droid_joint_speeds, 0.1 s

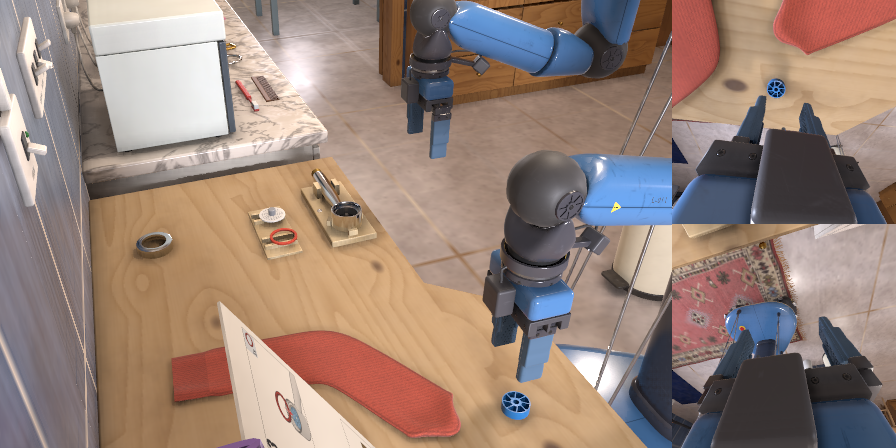R joints 4 -5 118 0 -113 -4, 393 -239 112, 0 0 -100, 0 -100 0, 94. L joints 7 9 96 0 -105 -7, 488 262 83, 0 -1 -100, 0 -100 1, 50. Torso joints 740. Base. Camera 833 741 636, -22 -80 -55, -96 28 -2

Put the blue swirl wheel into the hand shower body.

[0.00, 0.00, 0.00, 0.00, 0.00, 0.00, 0.00, 0.06, 0.00, -0.21, 0.00, 0.21, -0.06, 0.47, 0.000, 0.000, 0.000, 0.00]
